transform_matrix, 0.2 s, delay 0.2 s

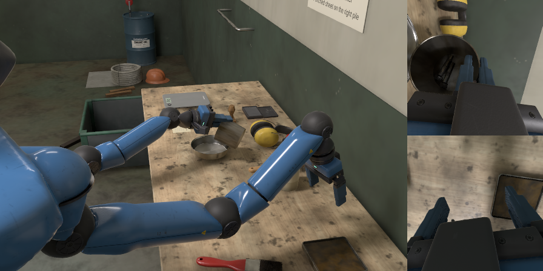R 687 -525 147, 27 -14 -95, -45 -89 0, 94. L 892 -77 151, 81 -53 -23, 8 -30 95, 12. Camera -264 -784 812, 72 51 -47, 57 -82 0
right matrix: 0.848 -0.453 0.275 0.687 -0.431 -0.891 -0.140 -0.525 0.308 0.000 -0.951 0.147; gripper: 0.094
left matrix: 0.576 0.078 0.814 0.892 0.793 -0.296 -0.533 -0.077 0.200 0.952 -0.232 0.151; gripper: 0.012

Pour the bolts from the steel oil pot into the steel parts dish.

right matrix: 0.848 -0.454 0.275 0.687 -0.431 -0.891 -0.140 -0.525 0.308 0.000 -0.951 0.147
left matrix: 0.534 0.164 0.829 0.895 0.843 -0.025 -0.538 -0.057 -0.068 0.986 -0.151 0.139; gripper: 0.001
